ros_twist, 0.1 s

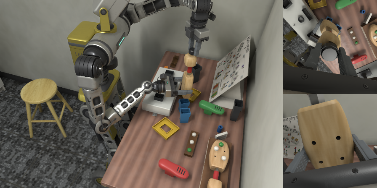R 447 19 204, 94 33 0, 33 -94 0, 83. L 444 19 416, 0 -1 -100, 64 -77 0, 35. Base. Camera 479 -916 1037, -20 68 -70, 96 28 -1

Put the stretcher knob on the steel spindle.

right_twist: {linear: {x: 0.000, y: 0.000, z: 0.000}, angular: {x: 0.00, y: 0.00, z: 0.00}}
right_gripper: {position: 0.073}
left_twist: {linear: {x: 0.002, y: -0.007, z: -0.005}, angular: {x: -0.02, y: 0.03, z: -2.07}}
left_gripper: {position: 0.000}
cmd_vel: {linear: {x: 0.000, y: 0.000}, angular: {z: 0.00}}
